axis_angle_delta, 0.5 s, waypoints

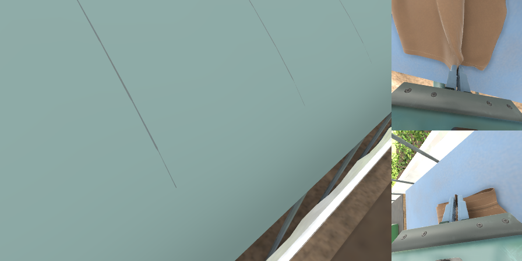R 718 -214 64, 70 11 -70, -36 -79 -49, 7. L 291 -113 93, 5 9 -99, -42 -90 -10, 4. Base. Camera 839 -1323 1065, -31 69 -66, 90 44 2

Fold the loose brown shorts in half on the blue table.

right position: -0.9 -1.8 -2.1; rotation: 0.91 -0.42 -0.02 3.3; gripper: 0.4
left position: -1.6 -3.5 -4.2; rotation: -0.79 0.17 -0.59 0.1; gripper: 0.0
base: 0.0 0.0 0.0
